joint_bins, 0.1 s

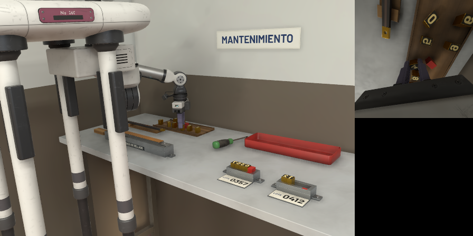R joints -76 106 102 112 79 73 -152, 666 172 35, 0 0 -100, 87 49 0, 21. Torso joints 636. Base. Camera -375 -974 476, 64 72 -25, 74 -67 -5

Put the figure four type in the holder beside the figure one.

128 131 123 131 124 131 135 0 128 128 128 128
